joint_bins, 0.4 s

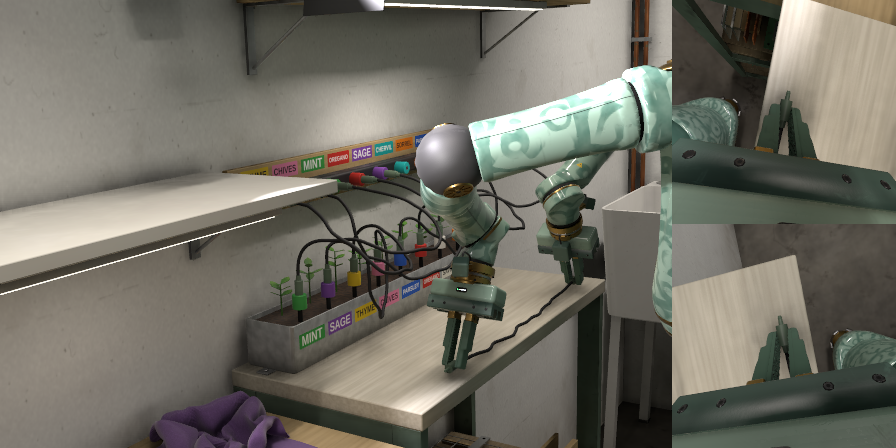R joints 88 40 -124 106 -145 97 -44, 396 -301 886, 1 -44 -90, -100 -1 -1, 12. L joints 82 33 -116 104 -149 106 -44, 391 242 885, 1 45 -90, 100 -1 0, 12. Torso joints 406. Base. Camera -202 1384 1362, 57 -80 -20, -82 -57 -4

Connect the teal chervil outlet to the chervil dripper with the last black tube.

159 174 152 170 152 126 124 1 166 134 139 174 131 152 107 0 129 128 128 128
